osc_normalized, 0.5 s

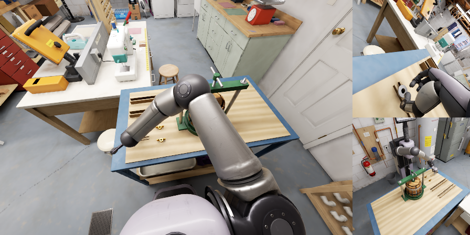R 428 162 896, 0 0 -100, 97 26 0, 7, tips 14 24 90, 15 50 90, 5 37 55, -9 35 49. Base. Head -10 56. Camera 121 -13 1488, 55 -10 -83, -17 -98 0

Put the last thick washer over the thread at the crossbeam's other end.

[0.000, 0.000, 0.000, 0.000, 0.000, 0.000, 0.99, 0.002, 0.033, 0.005, -0.001, -0.037, 0.012, 0.000, -0.007, 0.050, 0.000, -0.011, 0.049, 0.000, 0.000, 0.000, 0.000, 0.000]
